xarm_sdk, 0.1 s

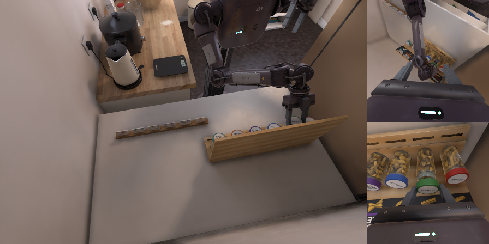R 644 22 173, 60 -6 -80, 11 99 0, 58. L 333 68 412, 47 -45 -76, -9 83 -54, 80. Base. Camera 884 -531 862, -49 10 -87, 28 96 -4
right.set_servo_cartesian([643.8, 21.9, 172.8, 179.9, 37.1, 173.6])
right.set_gripper_position(448)
left.set_servo_cartesian([332.5, 68.1, 412.4, -144.5, 20.4, -160.0])
left.set_gripper_position(618)
base.move(0.0, 0.0, 0.0)

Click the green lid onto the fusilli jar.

right.set_servo_cartesian([644.8, 20.6, 172.0, 179.9, 37.1, 173.6])
right.set_gripper_position(372)
left.set_servo_cartesian([332.5, 68.1, 412.5, -144.6, 20.3, -160.0])
